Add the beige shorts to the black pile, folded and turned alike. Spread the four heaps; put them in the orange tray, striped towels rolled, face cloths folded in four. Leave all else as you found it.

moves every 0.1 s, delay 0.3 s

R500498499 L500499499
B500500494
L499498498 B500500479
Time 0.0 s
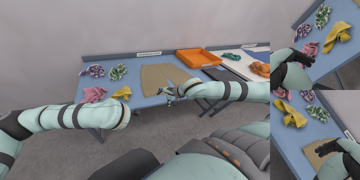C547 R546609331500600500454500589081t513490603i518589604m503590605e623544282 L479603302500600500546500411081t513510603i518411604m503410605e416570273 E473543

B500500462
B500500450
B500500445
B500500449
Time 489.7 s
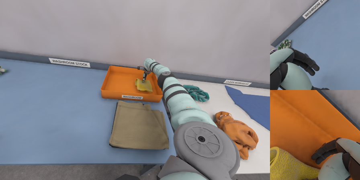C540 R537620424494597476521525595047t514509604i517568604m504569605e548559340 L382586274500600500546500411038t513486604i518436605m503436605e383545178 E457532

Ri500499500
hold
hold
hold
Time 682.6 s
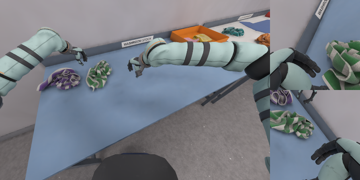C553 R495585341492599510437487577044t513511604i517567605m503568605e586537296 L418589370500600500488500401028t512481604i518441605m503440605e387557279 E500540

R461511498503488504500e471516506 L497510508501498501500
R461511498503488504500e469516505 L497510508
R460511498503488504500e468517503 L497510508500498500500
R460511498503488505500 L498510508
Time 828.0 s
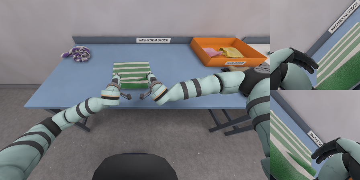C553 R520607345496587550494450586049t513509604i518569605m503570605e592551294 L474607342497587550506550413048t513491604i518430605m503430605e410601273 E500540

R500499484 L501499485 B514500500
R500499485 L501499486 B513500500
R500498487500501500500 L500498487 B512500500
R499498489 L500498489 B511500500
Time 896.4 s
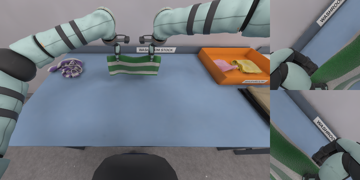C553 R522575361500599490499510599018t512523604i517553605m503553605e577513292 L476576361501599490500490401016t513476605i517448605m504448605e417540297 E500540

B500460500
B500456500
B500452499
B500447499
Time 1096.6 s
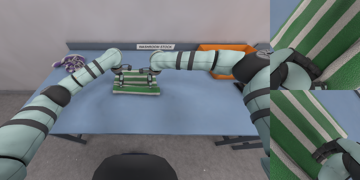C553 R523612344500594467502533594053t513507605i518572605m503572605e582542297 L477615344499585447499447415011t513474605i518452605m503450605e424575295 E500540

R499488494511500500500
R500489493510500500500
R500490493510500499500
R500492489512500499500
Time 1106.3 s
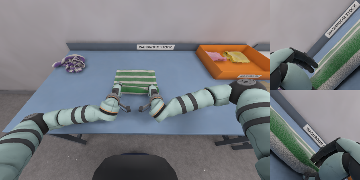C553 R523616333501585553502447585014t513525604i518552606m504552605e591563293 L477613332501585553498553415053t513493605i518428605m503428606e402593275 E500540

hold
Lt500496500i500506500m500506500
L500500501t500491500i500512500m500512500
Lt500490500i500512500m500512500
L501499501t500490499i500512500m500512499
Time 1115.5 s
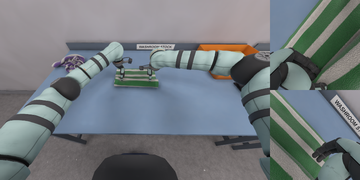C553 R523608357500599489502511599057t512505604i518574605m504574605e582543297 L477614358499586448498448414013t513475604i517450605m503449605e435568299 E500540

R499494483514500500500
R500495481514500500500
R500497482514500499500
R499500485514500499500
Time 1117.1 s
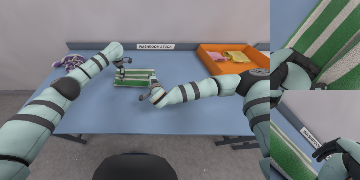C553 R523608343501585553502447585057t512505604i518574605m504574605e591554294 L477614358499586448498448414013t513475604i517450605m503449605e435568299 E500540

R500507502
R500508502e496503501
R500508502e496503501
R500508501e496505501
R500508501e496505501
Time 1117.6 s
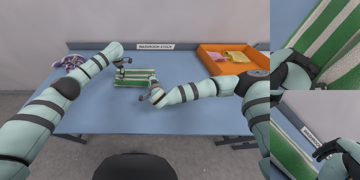C553 R523610344501585553502447585057t512505604i518574605m504574605e590555294 L477614358499586448498448414013t513475604i517450605m503449605e435568299 E500540

R500504501
hold
R500500499
hold
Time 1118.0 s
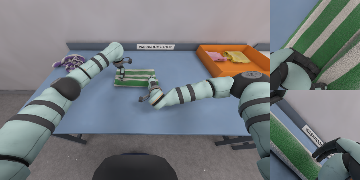C553 R523614345501585553502447585057t512505604i518574605m504574605e589557295 L477614359499586448498448414013t513475604i517450605m503449605e436568299 E500540

Rt500503500i500497500m500497500
R500500500t500508500i500491500m500492500
R500500501t500512500i500488500m500488500
R500499502t500512500i500488500m500488500
R500499501t500507500i500493500m500492500
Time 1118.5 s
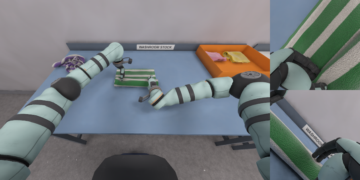C553 R523615346501585552502448585054t512507604i518572605m504573605e589557295 L477614359499586448498448414013t513475604i517450605m503449605e436568299 E500540

R500499500t501510498i500493499m500497499
R500499501t502524492i499483495m500492497
R500499501t504536484i499474491m500487496
R500500501m500487496
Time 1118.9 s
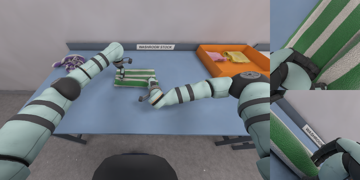C553 R523615346501585553502447585030t512518604i518561605m504561605e589557295 L477614359499586448498448414013t513475604i517450605m503449605e436568299 E500540

R500500501t503520491i500483494m500491498
R500499501t503514495i500486496m500494499
R500499501t502508498i500490498m500496500
R500500502t501505499i499492498m500497500
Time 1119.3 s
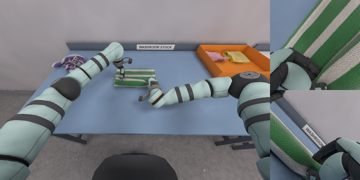C553 R523615347501585553502447585007t513533601i517552604m504554603e589557295 L477614359499586448498448414013t513475604i517450605m503449605e436568299 E500540

R500501502t500503500i500494499m500497500
Rt500501500i500495499
R500500500t500500501i500496499m500498500
Rt500500501i500497499
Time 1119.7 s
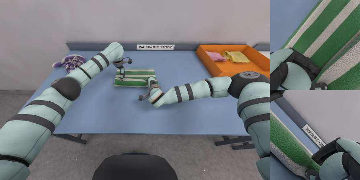C553 R523615348501585553502447585009t513531602i518552605m504553604e588557295 L477614359499586448498448414013t513475604i517450605m503449605e436568299 E500540

Rt499499500i500498499m500499500
Rt499500500i500498500
Rt499499500
Ri500498500
Ri500499500
hold
Rt499500500 Li500499500
L500498499t500504501i500494501m500495501
L500497500t500513501i500484501m500485501
L499497500503500500500t500519500i500479500m500482500
L500497499506500500500t500518499i500482499m500483499
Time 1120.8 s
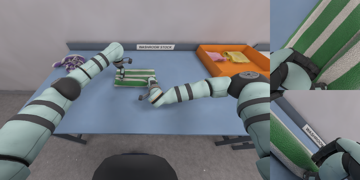C553 R523615349501585553502447585013t513527604i518552606m504552605e588557295 L477614359499586448498448414013t513475604i517450605m503449605e436568299 E500540

L499496499509500500500t500511499m500488499
L500494499511500500500
L500494499512500500500t500501500
L500493498513500499500
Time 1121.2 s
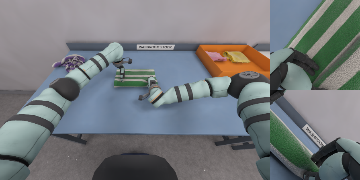C553 R523615349501585553502447585013t513527604i518552606m504552605e588557295 L477614359499588452498452412047t513491605i517431606m503433606e434569299 E500540

L499492497514500499500
L499490496515500499500
L500489495513500500500
L500488494510500500500
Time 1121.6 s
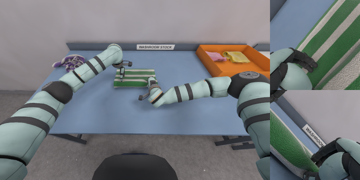C553 R523615349501585553502447585013t513527604i518552606m504553605e588557295 L477612360499595470498470405057t513495604i517426605m503426605e426571297 E500540

L500487494510500500500
L500487493510500500500
L500491489511500499500
L499494485513500499500
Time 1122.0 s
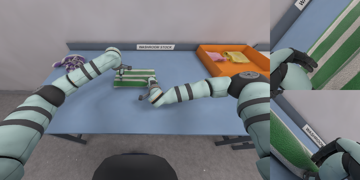C553 R523615349501585553502447585013t513527604i518552606m504553605e588557295 L477608359500599489498489401057t513495604i517426605m503426605e418573294 E500540

L500495482514500500500
L500496482514500500500
L500498485514500500500e489509491
L500501488514500500500e491509492
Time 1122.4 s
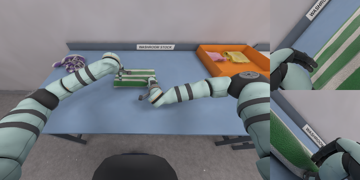C553 R523615349501585553502447585013t513527604i518552606m504553605e588557295 L477604355501600508498508400057t513495604i517426605m503426605e412576291 E500540

L500503489513500500500
L499503489513500500500
L500505491511500500500
L500507494509500500500
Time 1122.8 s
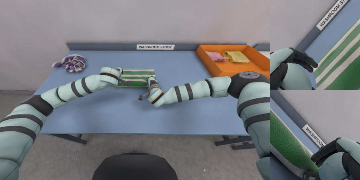C553 R523615349501585553502447585013t513527604i518552606m504553605e589557295 L477603349501595530498530405057t513495605i517426605m503426605e407580287 E500540

L500507495509500500500
L500507495509500499500
L501504497
hold
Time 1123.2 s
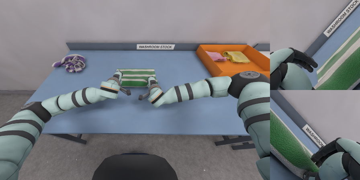C553 R523615349501585553502447585013t513527604i518552606m504553605e589557295 L477605346501589546498546411057t513495605i517426605m503426605e405585282 E500540

L500499499
hold
hold
hold
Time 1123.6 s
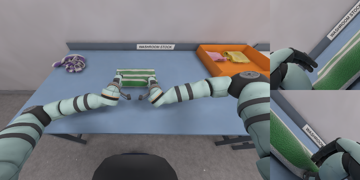C553 R523615349501585553502447585013t513527604i518552606m504553605e589557295 L477608345502585553498553415057t513495605i517426605m503426605e404588280 E500540

hold
L500498500
hold
L500499500
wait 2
L501503500
L501507501
L500508502
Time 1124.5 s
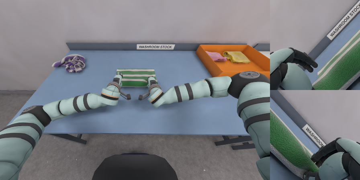C553 R523615349501585553502447585013t513527604i518552606m504553605e589557295 L477608345502585553498553415057t513495605i517426605m503426605e404588280 E500540

L500509502e501499501
L500509502
L500508502
L500504500
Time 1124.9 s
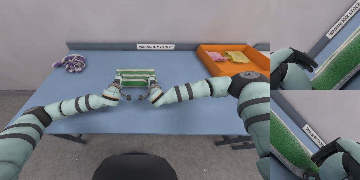C553 R523615349501585553502447585013t513527604i518552606m504553605e589557295 L477611346502585553498553415057t513495605i517426605m503426605e404589280 E500540

L500500499
hold
hold
L500500500t500495500i500506500m500506500
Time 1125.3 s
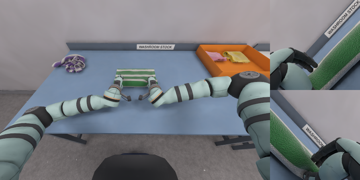C553 R523615349501585553502447585013t513527604i518552606m504553605e588557295 L477614347502585553498553415056t513495605i517426605m503426605e405589280 E500540

L500500501t500489500i500512500m500511500
L500500502t500488500i500513500m500512500
L500499502t500489500i500512500m500512500
L500499501t500495499i500504499m501502499
L501499501t502480495i500513497m501507498
L501499501t503467486i499522492m501512496
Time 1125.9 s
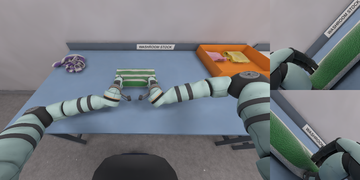C553 R523615349501585553502447585013t513527604i518552606m504553605e589557295 L477615348502585553498553415039t513487605i517436605m503435605e405589280 E500540

L500499501t504465484i499523491m500514496
L500499501t503475488i499519493m500511497
L500499501t502481492i501516495m500507498
L500500501t502487495i502513497m500505499
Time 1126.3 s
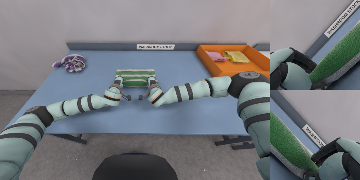C553 R523615349501585553502447585013t513527604i518552606m504553605e588557295 L477615349501585553498553415014t514471602i517446604m504443604e405589280 E500540

L500500502t501491498i502509498m500504500
L500499502t500494499i500507498
L500499501t499497500i500506499m500503500
L500500501t499498500i500505499
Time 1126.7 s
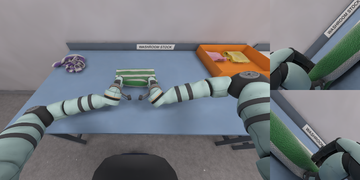C553 R523615349501585553502447585013t513527604i518552606m504553605e588557295 L477615349502585553498553415010t514470602i517447604m504446604e405589281 E500540

Lt499499500i500504499m500502500
R500500500 Lt499499500i500503499
Lt499500500i500502500m500501500
Lt499500500
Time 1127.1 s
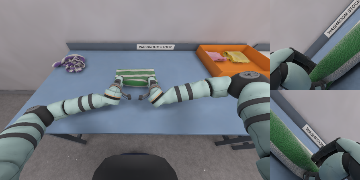C553 R523615349501585553502447585013t513527604i518552606m504553605e588557295 L477615350502585553498553415013t514472603i518447605m503446605e405589281 E500540

Lt499500500
hold
Li500501500
L500500499t499499500
R500499495 L500499495
R500499491498500500500 L500499491498500501500
R500499490 L500499490
R500498489498500500500m500499500e500498500 L500498489498500500500e498499499
R500498488e500498500 L499498488
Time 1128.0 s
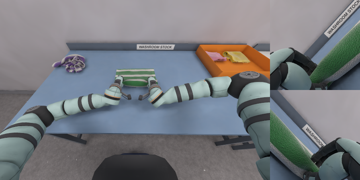C553 R523615348501585553502447585014t513527604i518552606m504553605e589558295 L477615349502585553498553415018t513476605i518446606m503446605e405589280 E500540

R500499487499500500500e501501500 L499499487499500500500
R500499487499500500500e501503499 L500499487
R500499487e501503499 L500499488
R500499487 L500499487499500500500
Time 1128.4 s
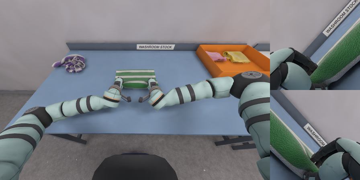C553 R523615343501586550502450586014t513526604i518552606m504553606e589557295 L477615345501586550498550414018t513477605i518446606m503446605e404589279 E500540

R499500487499500500500 L499499487
R499499487 L500498487
R500499488 L500499488499500500500
R500499492 L500499493
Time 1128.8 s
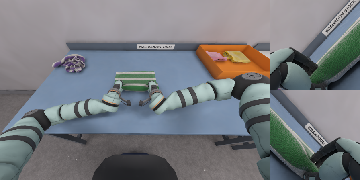C553 R523615338501587550502450587014t513526604i518552606m504553606e590558294 L477615339501587549498549413018t513477605i518446606m503446605e403591277 E500540

hold
hold
L500499499
hold
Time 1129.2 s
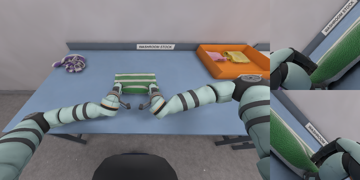C553 R523615334501587549502451587014t513526604i518552606m504553606e591560294 L477615335501587549498549413018t513477605i518446606m503446605e403593275 E500540

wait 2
R500497502495500500500 L500497501495499500500
R500495505490499500500 L500494503491499500500e504493508
R500494506489499500500 L500493504490499500500e504491510
R500493506490499500500t500501500 L500494504489499500500e505493509
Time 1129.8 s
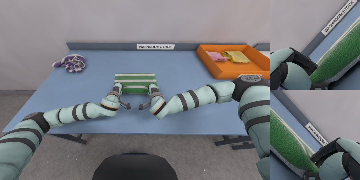C553 R523615334501588548502452588014t513526604i518552606m504553606e591560293 L477615335501588547498547412018t513477605i518446606m503446605e403593275 E500540

R500492505490499500500 L500493504489499500500e506493509
R500493505489499500500 L500492503490499500500
R500493506489499500500e499483501 L500493505490499500500
R500493507489500500500 L500494506489500500500
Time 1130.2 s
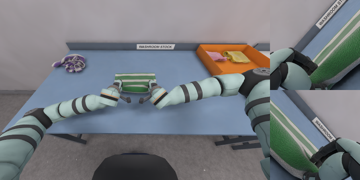C553 R522613336500594533500467594014t513525604i518552606m504552605e592553294 L477613337501595533500533405018t512477605i518446606m503446605e404590279 E500540

R500494507489500500500 L500493507488500500500
R500494507489500500500 L500493507489500500500
R500493508489500500500 L500494507489500500500
R500494507489500500500 L500494507489500500500
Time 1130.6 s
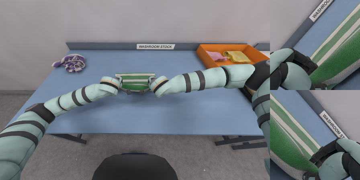C553 R523611339500599517500483599014t513525605i518551606m504552605e592546294 L477611339500599516500516401018t512477605i518446606m503446605e407587282 E500540

R500495507489500500500 L500495508490500500500
R500496508490500500500 L500497508490500500500
R500497508491500500500 L500497508490500500500
R500497508491500500500 L500497508491500500500
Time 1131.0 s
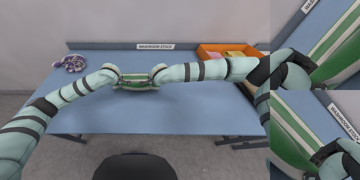C553 R522609342500600499500501600014t513525605i518551606m504552605e590542294 L477609342500600499500499400018t512477605i518446606m503446605e410582287 E500540

R500497508490500500500 L500497508491500500500
R500498508491500500500 L499497508491500500500
R500499508492500500500 L499498508492500500500
R500500508492500500500 L500500507493500500500
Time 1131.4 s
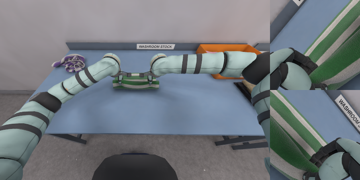C553 R522608345500599484500516599014t513526605i518551606m504552605e588541295 L477608345500599484500484401018t512477605i518446606m503446605e414579290 E500540

R500501508493500500500 L500501507493500500500
R500501507493500500500 L500500508493500500500
R501500507493500500500 L500500508493500500500
R500501508493500500500 L500501508493500500500
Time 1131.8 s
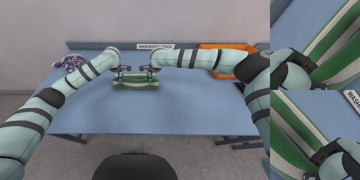C553 R522609349500596471500529596014t513526605i518551606m504552605e583542297 L476609349500596471500471404018t512477605i518446606m503446605e418576293 E500540

R500502509494500500500 L500502508493500500500
R500503508494500500500 L500503508494500500500
R500504508494500500500 L500503509494500500500
R500504508494500500500 L500503508494500500500
